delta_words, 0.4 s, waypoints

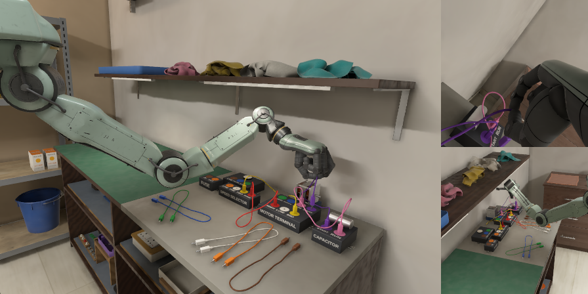R 312 290 767, 29 93 -24, 70 -37 -60, 0, tips 23 47 128, 28 60 130, 8 54 75, -13 52 67. Base. Camera 468, 1 25 97, 100 -3 0

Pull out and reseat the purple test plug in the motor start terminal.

R left 39 down 9 near 73 tipaway 1 ccw 27 tipleft 3t500510495i499491495m500500501r500500500 B500500500
